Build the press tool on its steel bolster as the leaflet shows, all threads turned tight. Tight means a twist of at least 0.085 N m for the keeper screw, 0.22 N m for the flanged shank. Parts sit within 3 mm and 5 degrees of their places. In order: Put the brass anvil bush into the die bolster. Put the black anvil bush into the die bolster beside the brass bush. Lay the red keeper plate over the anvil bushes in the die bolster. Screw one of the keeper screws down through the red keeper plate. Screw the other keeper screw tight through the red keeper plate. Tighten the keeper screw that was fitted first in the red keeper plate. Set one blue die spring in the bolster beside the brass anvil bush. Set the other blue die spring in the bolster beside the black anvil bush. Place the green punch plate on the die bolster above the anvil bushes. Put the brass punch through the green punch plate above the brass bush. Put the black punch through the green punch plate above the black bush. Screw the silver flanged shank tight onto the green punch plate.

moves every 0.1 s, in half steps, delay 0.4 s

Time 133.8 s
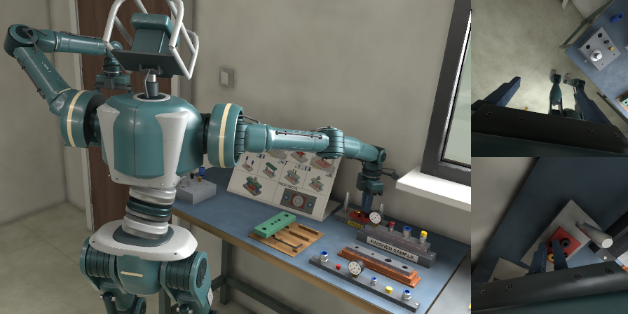C521 R629686624500600500529500404013e576607576 L395610653500600501598500482110e339546602

R498500499
hold
hold
hold
R500500500500500500495
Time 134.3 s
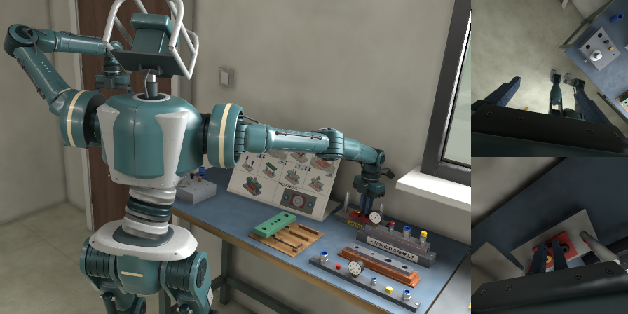C521 R628688624500600500552500415013e576608575 L395610653500600501598500482110e339546602

hold
hold
R500500500500500500497
hold
R500500500500500500497
R500500500500526500500
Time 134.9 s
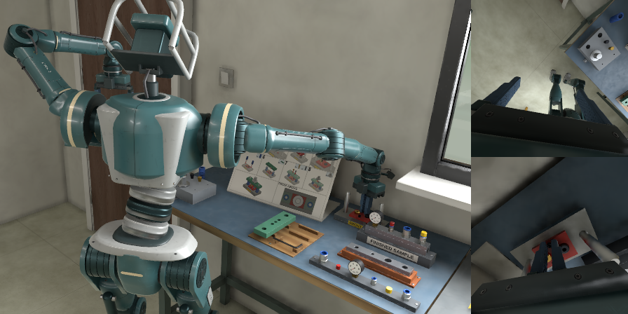C521 R628688623500600500552500415009e577607575 L395610653500600501598500482110e339546602

R500500500500574500500
R500500500500608500500
R500500500500620500500
R500500500500622500500
R500500500498624499500
R500500500498622499500
R500500500500622500500e500492504
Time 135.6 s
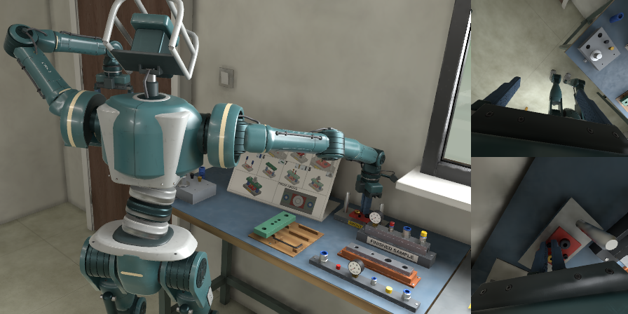C521 R628688623500600500510500401009e576608575 L395610653500600501598500482110e339546602

R500500500500622500500
R500500500498622499500
R500500500498622499500
R500500500498622499500
R498500499500622500500
